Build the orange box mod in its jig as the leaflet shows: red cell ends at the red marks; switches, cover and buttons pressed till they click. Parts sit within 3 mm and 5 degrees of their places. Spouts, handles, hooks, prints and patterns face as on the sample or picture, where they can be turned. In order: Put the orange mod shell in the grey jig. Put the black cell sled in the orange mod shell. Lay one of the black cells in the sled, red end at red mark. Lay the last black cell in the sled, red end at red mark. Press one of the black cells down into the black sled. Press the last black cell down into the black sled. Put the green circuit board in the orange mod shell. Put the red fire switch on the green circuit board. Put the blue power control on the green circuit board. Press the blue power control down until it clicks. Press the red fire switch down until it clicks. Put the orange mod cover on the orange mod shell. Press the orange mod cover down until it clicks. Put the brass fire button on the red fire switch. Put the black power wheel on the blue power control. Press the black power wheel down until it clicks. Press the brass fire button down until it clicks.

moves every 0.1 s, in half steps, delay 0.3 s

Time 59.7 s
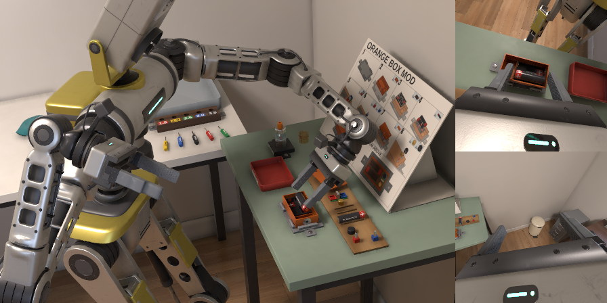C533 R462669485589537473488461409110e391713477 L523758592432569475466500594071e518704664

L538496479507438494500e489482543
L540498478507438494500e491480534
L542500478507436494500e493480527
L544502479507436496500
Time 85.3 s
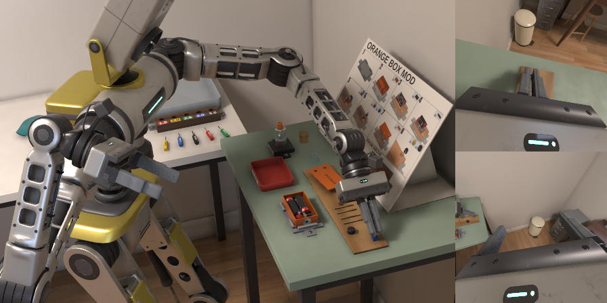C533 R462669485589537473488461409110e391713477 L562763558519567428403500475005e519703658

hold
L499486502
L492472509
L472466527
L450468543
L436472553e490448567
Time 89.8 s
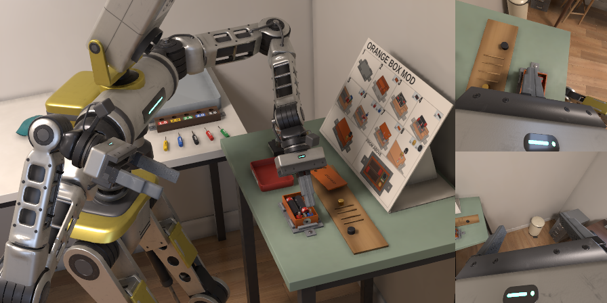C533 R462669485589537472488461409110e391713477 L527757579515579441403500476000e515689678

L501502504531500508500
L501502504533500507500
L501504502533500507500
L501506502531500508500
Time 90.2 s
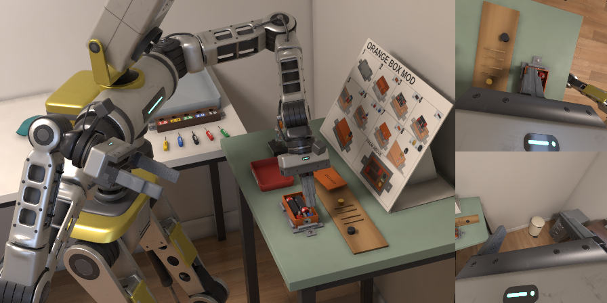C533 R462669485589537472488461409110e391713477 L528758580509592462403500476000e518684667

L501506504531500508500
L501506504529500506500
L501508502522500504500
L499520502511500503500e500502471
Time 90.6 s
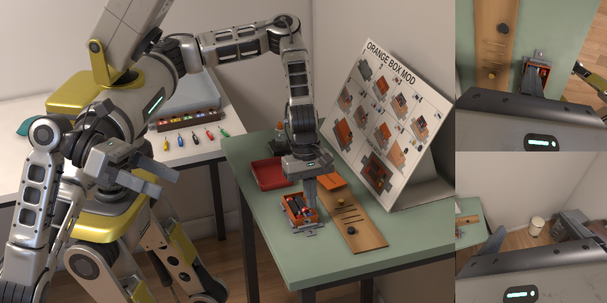C533 R462669485589537472488461409110e391713477 L528759580503599486403500476000e520681655

L497532505
L495538505
L494548508
L494548508502500501500
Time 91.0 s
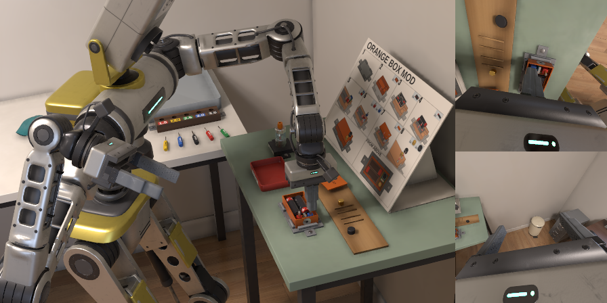C533 R462669485589537472488461409110e391713477 L528760581500600499403500476000e520681648

hold
L494550508
hold
L494544508
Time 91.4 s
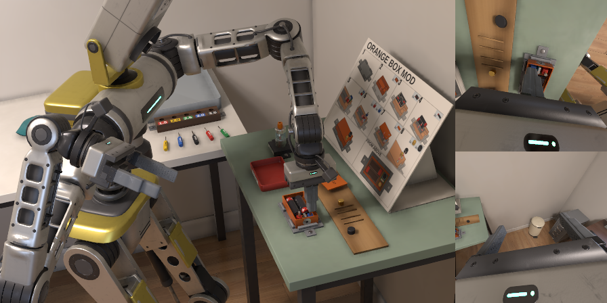C533 R461669485589537472488461409110e391714477 L528761581502600498403501476000e520681649

L497520505
L498496501
L482484495
L466482491
L460496491
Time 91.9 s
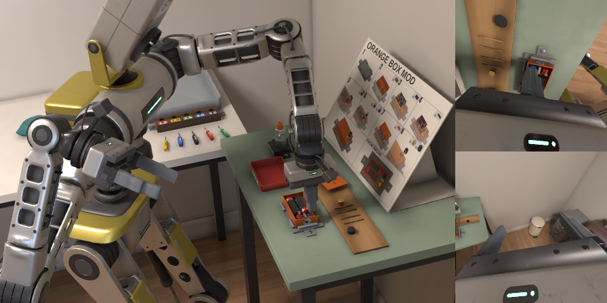C533 R462670485589537472488461409110e391714477 L528761581500600500403500476000e520681648

L466512491
L479524498
L490530503
L493536506
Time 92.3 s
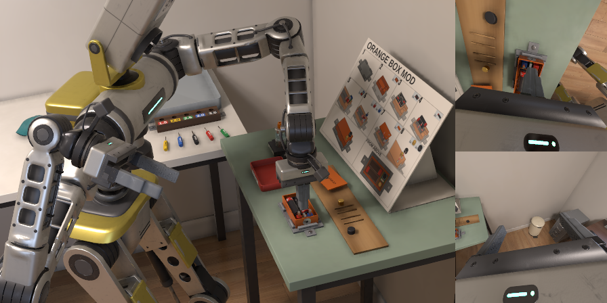C533 R462669485589537473488461409110e391713476 L521759579500600500403500476000e520680647

L494546508
L492548509
hold
hold
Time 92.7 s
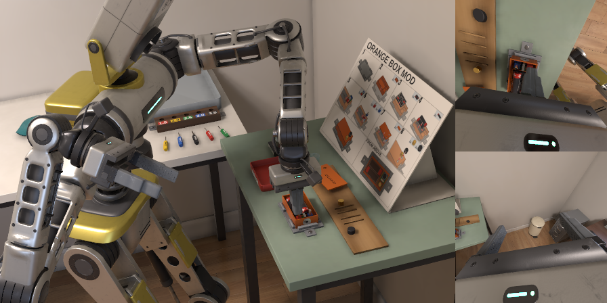C533 R461669485589537472488461409110e391713477 L519761579502600499403502476000e520680647

hold
L495512505
L502482506
L518468528494494502500
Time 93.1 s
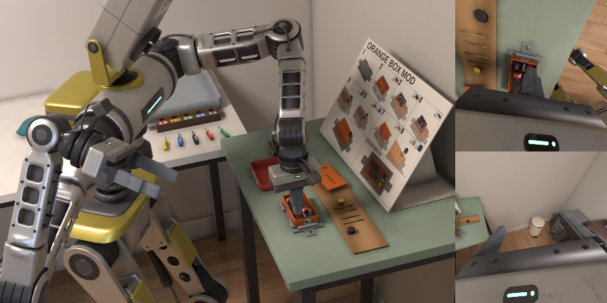C533 R461669485589537472488461409110e391714477 L519761579503600498403502476000e520680647

L535468559487488498540e494476583
L546486582487488498540e488488605
L552498589487490498540e480504614
L553506593486490496534e472512608
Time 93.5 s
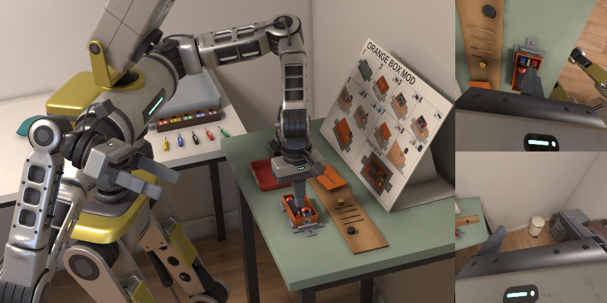C533 R462669485589537473488461409110e391713476 L523756586502600495404501472012e520677656

L553508593488490495500e465514604
L548514588491490496500e464514585
L543518579491492496500
L535516559495494497500
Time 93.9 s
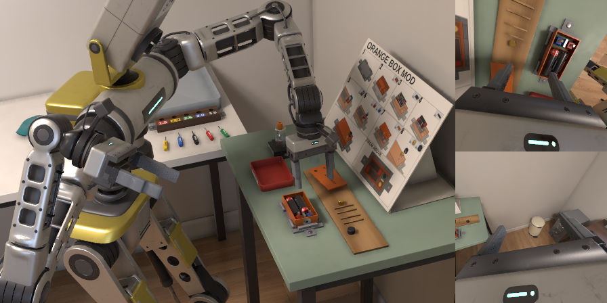C533 R462669485589537473488461409110e391713477 L535756606506599485407500464074e513679680

L521514538
L509510516500500500500
hold
hold
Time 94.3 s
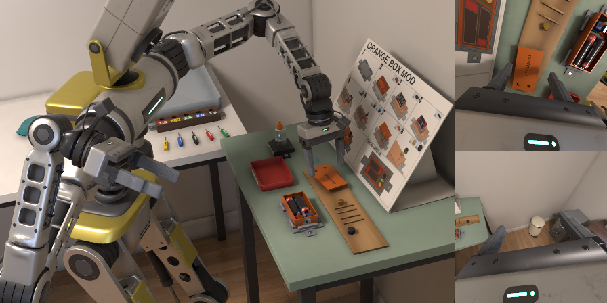C533 R462669485589537473488461409110e391713476 L542760620508598481408500460074e508682691

L500500500
L500502500500498500492
L500516500
L500530500
L502530499
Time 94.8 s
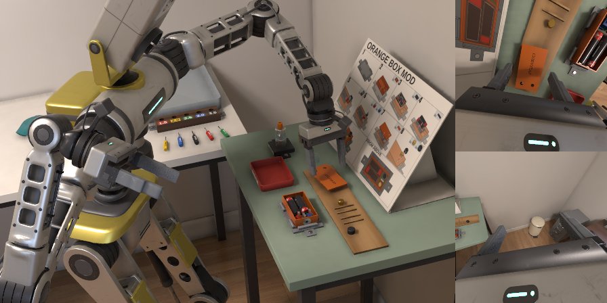C533 R462669485589537473488461409110e391713476 L542760620508598481408500460070e507683692

L499520498
L499510498
hold
hold
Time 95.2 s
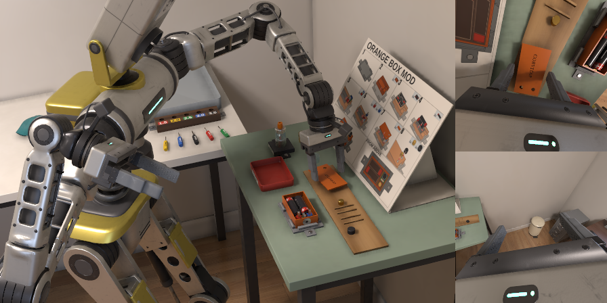C533 R462669485589537473488461409110e391713476 L542766620508598481409500460066e508685691

L500500500500500500479
hold
hold
hold
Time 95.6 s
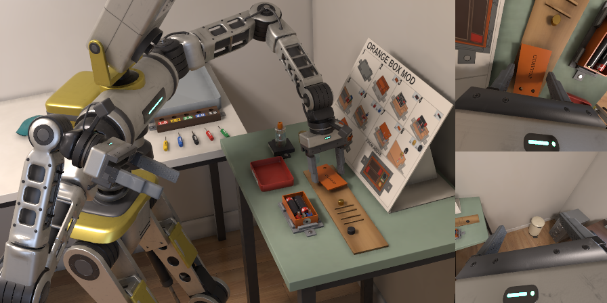C533 R462669485589537473488461409110e391713476 L542766620508598481409500460055e508685690

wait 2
L500488500500510500500
L497476497500526500500
L489476491500550500500
L483480484500570500500
L479484479500580500500e510490483
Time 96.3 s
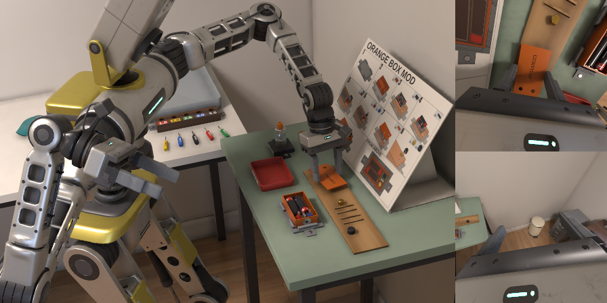C533 R462669485589537473488461409110e391713476 L542765620507598481406500465055e508684691

L477486477500582500500
L474488476500582500500
L474488476500584500500
L474490474500584500500
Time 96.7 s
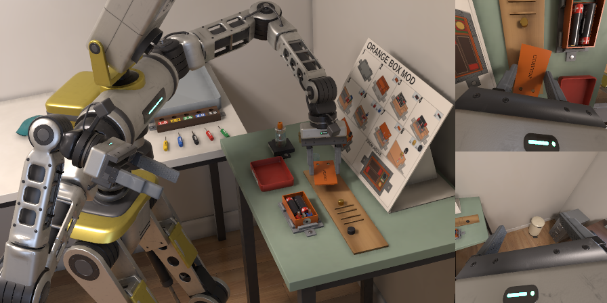C533 R462670485589537472488461409110e391713476 L538760616496598480402500518055e510683688

L474492474500582500500
L474494476500582500500e517496464
L474494476500582500500e517492458
L476494474500582500500
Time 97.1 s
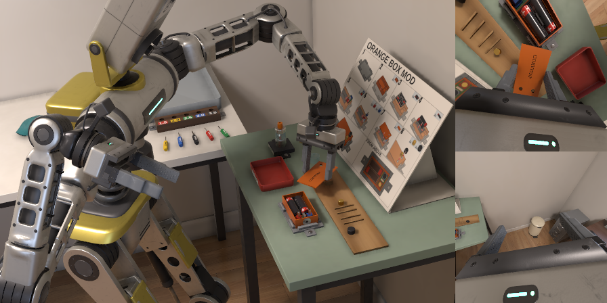C533 R462669485589537472488461409110e391713476 L533758611485598486432500573055e514684681

L476494474500582500500
L476494474500584500500
L478496473500584500500
L478496473500582500500
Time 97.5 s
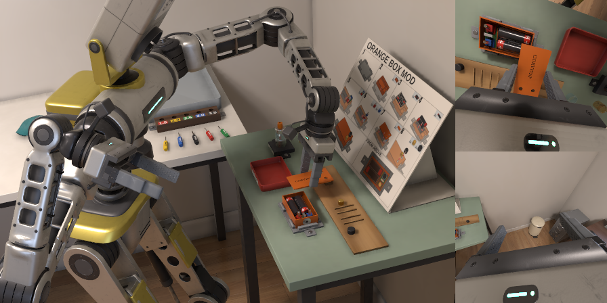C533 R462670485589537472488461409110e391713477 L527756605480598498488500599055e517683671

L480496472500582500500e507490452
L479498471500582500500
L481498468500580500500
L481500468500578500500
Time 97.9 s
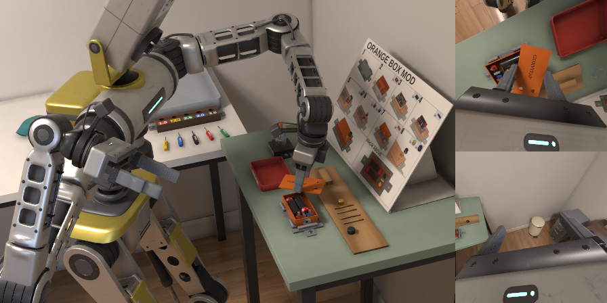C533 R462669485589537472488461409110e391713477 L522755599482598511550500586055e520683660

L481502470500572500500
L482504474500550500500
L486506479500526500500
L492504488
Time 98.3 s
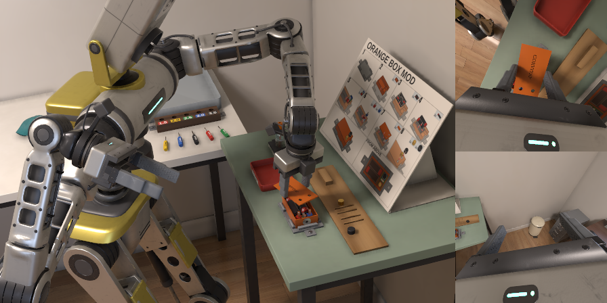C533 R462669485589537472488461409110e391713476 L518755592492598519591500542055e521682650

hold
hold
hold
L509502504
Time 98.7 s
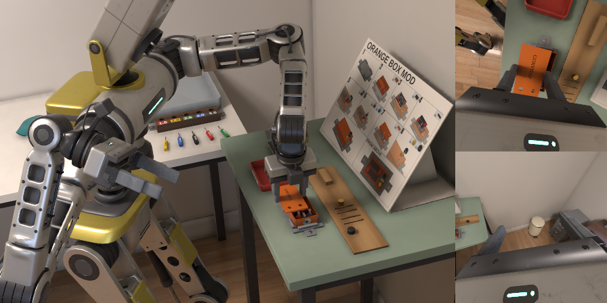C533 R462669485589537472488461409110e391713476 L515756588495598520597499525055e521683646

L521504507498500501500
L527508507
L526514505498500501500
L516520504
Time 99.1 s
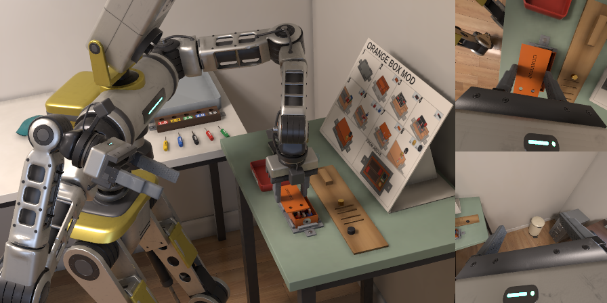C533 R462669485589537473488461409110e391713476 L517757589495598520597500525055e521683648

L507524502
L500522500
L499516498
L500508500
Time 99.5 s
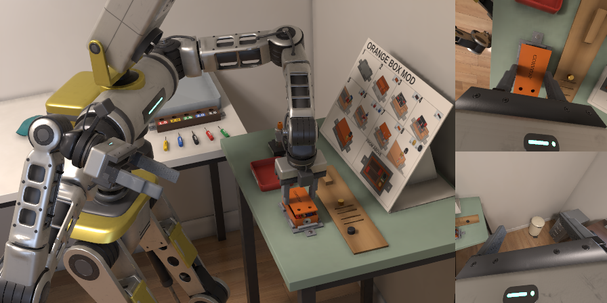C533 R462669485589537473488461409110e391713476 L521761590495598519597500525055e521686648

hold
hold
L500504500499498502510
L500504500499498502507
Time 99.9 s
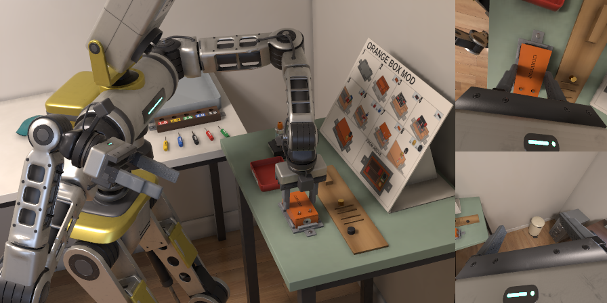C533 R462669485589537473488461409110e391713476 L521762590495598519597500525055e521687648

hold
hold
hold
hold
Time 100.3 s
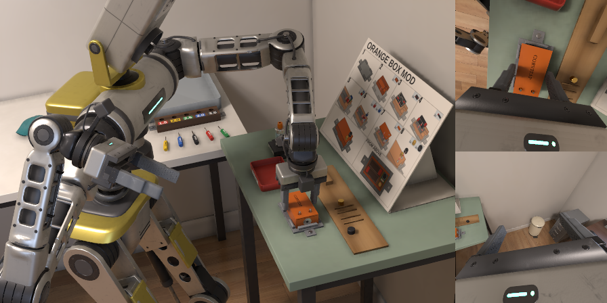C533 R462669485589537473488461409110e391713476 L521763590494598519597501526062e521687648

L500490500
L500484500
L500488500
hold
hold
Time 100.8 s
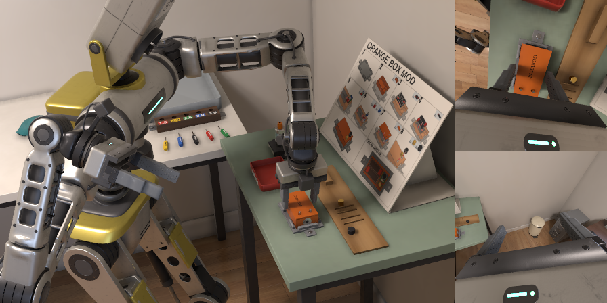C533 R462669485589537473488461409110e391713476 L521761590494598518597501526062e521686648

L500500500500500500468
hold
hold
hold
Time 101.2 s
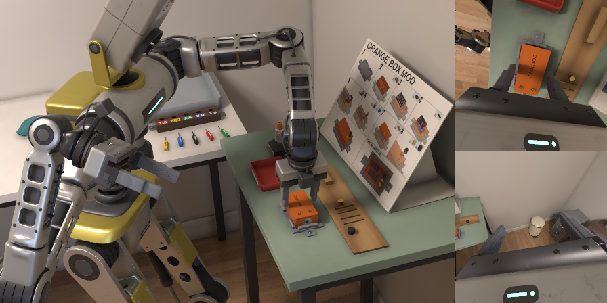C533 R462669485589537473488461409110e391713476 L521761590494598518597501526045e521686649

hold
L499500498491500496500e500492515
L501500498482500495500
L501502498477500494500
L501508496475500493500
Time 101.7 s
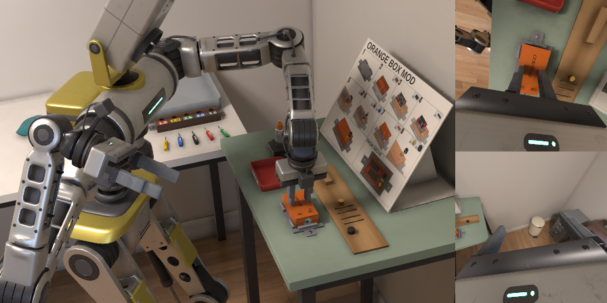C533 R462669485589537473488461409110e391713477 L521761589495599516597501525030e521685650

L498520499484500496500
L497528503494500500500
L495536505
L493546506
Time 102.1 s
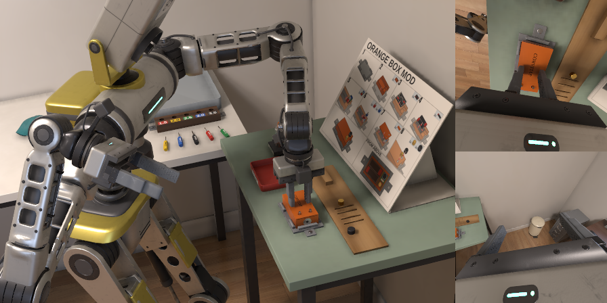C533 R462669485589537473488461409110e391713477 L521762589500600500597500526030e520686658

L493546506
hold
hold
hold
L497512503
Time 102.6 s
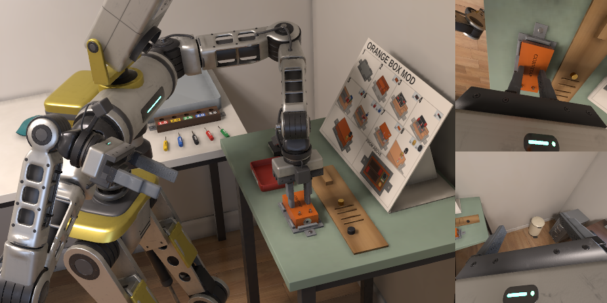C533 R461669485589537473488461409110e391714477 L521763589501600499597500526030e520687659

L500482500505496503500
L504472499509470504500
L504472499514442506504
L506486500518428512500e501488468
L513492501518426513500
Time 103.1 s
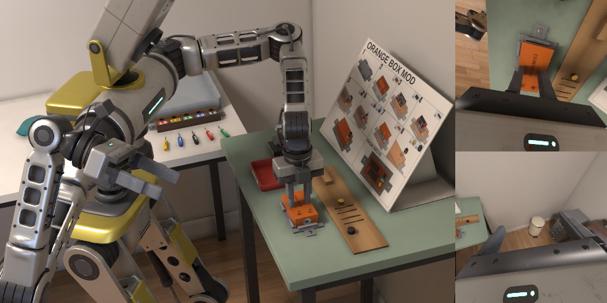C533 R462670485589537472488461409110e391713476 L521760589499600501595500530030e520685657

L515494502516426514500
L515496502513426517500
L517496501509428518500
L519498501507430519500
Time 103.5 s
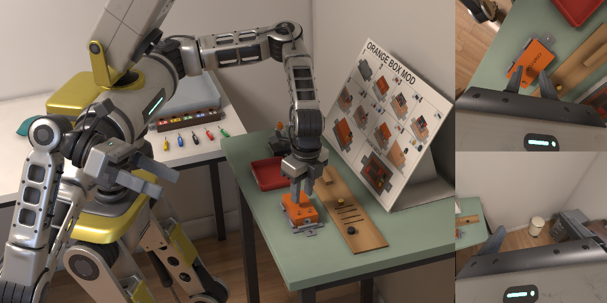C533 R462669485589537472488461409110e391713476 L523757589487599511566501575034e521685652

L520500503504430520500
L520498503502430520500
L522500504499432519500
L524500504497434518500e499510532
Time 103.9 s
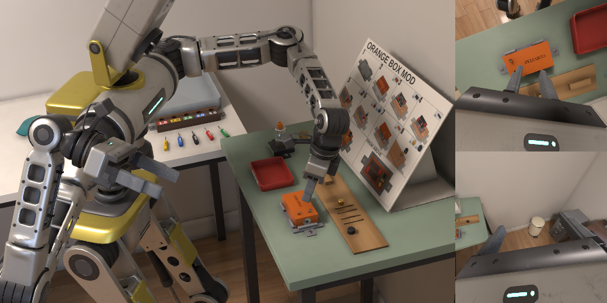C533 R462669485589537473488461409110e391713476 L527756589468594505516500599034e521688653

L523500502495436518500e496508537
L524502504492436517500
L524502504490436515500
L524502504489438513500
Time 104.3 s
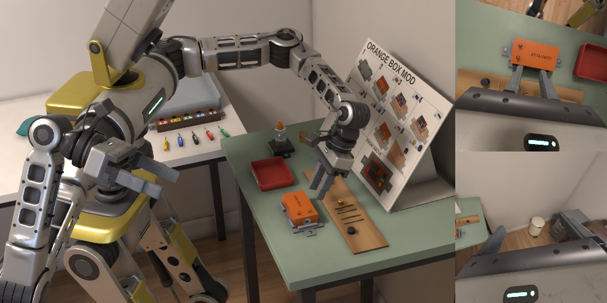C533 R462669485589537473488461409110e391713477 L532756590457589483464500593034e520691661

L524502506487440512500
L524502506486440510500
L524502506486442508500
L523504508485442506500e475502557
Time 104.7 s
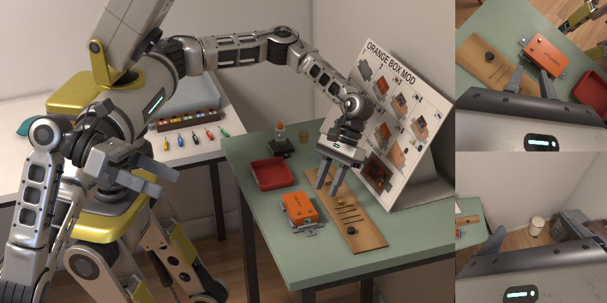C533 R462669485589537473488461409110e391713477 L538757591462581456424500566034e517694673

L523506508485444504500e475500551
L523506506484450502500
L521508507490464501500
L516508506494478502500
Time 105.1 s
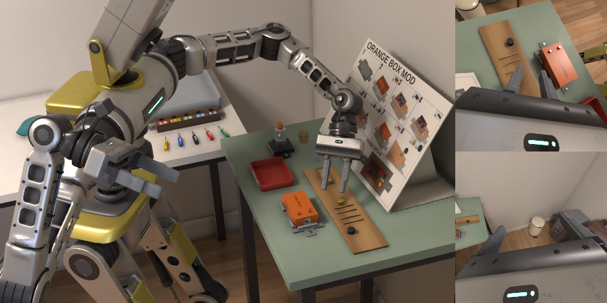C533 R462669485589537473488461409110e391713477 L543757593482573434403500525034e511695686

L509504504
hold
hold
hold
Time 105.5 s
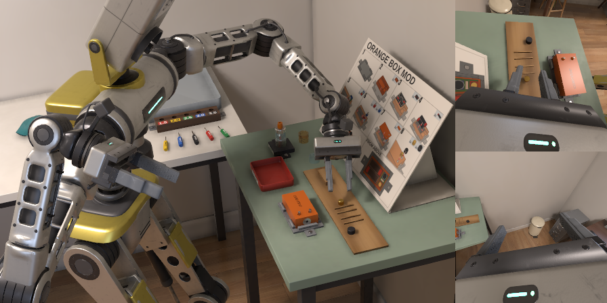C533 R462669485589537473488461409110e391713477 L547759594498568427400499502034e509696690

L501522498499500498488
L501540498
L499538498
L500526500502500499500
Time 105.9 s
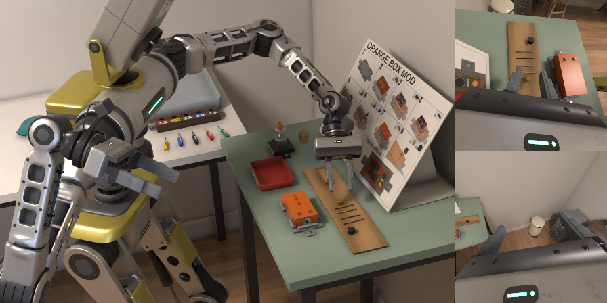C533 R462669485589537473488461409110e391713477 L547760594499568427400500502023e509697689

L500514500
L498506501
hold
hold
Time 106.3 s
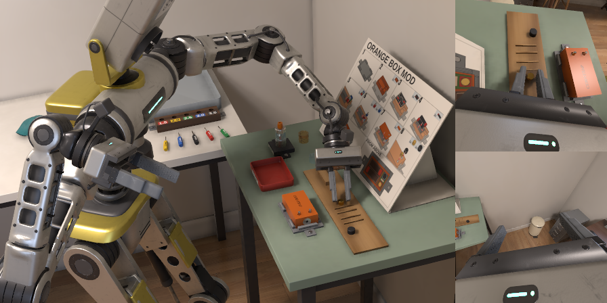C533 R462669485589537473488461409110e391713477 L547767594499568427400500502022e509700688

L500500500500500500478
hold
hold
hold
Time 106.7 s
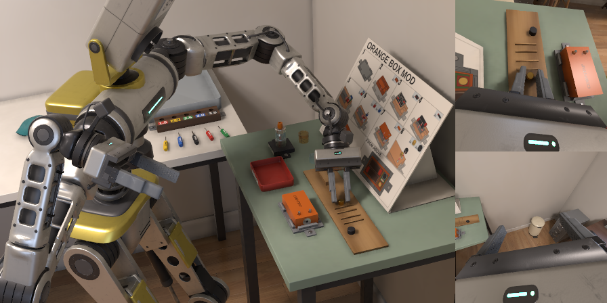C533 R462669485589537473488461409110e391713477 L547767594499568427400500502013e509700688

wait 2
L499484498
L493468496
L470460488
L446458478
L429462470
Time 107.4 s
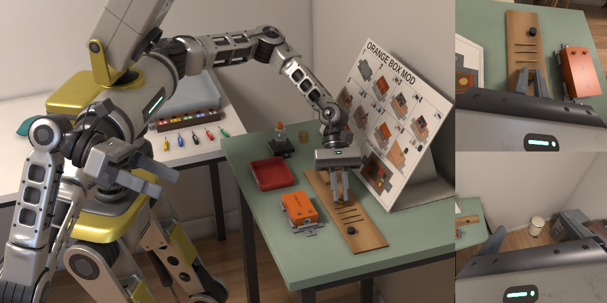C533 R462669485589537473488461409110e391713477 L547764593499568427400500502013e509699689

L422472466e507454496
L424484467e510454485
L434490471e511464480
L450498479e508482485
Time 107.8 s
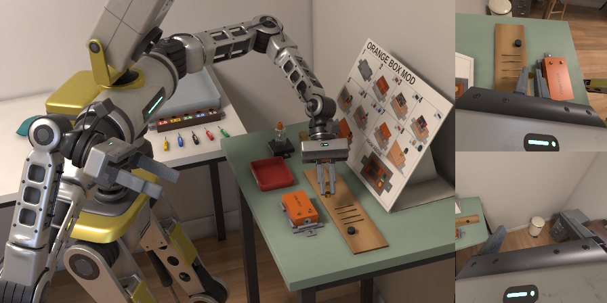C533 R462669485589537472488461409110e391713477 L534756588499568427400501501013e509690690

L470506488e506496490
L486506494
hold
hold
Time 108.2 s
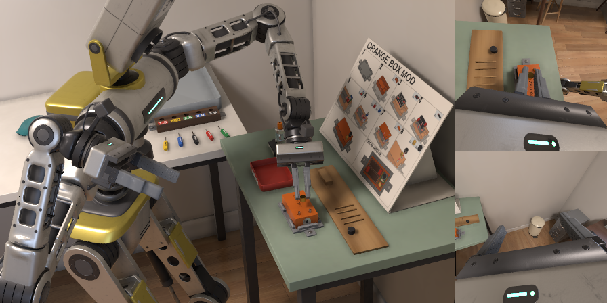C533 R462670485589537472488461409110e391713476 L521755583499568427400501502013e511685686

hold
L502500491
L501502481
L500508477
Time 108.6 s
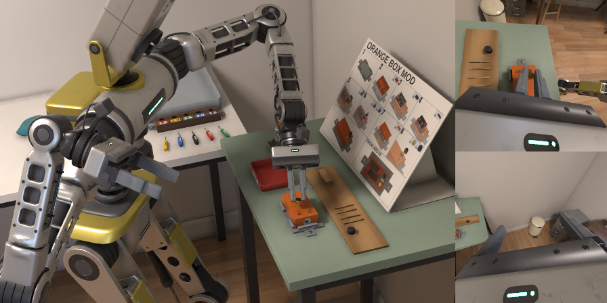C533 R462669485589537472488461409110e391713476 L520755582499568427400500502013e511685686

L499516482
L499520490
L499518498e503516495
L500512500e501512502
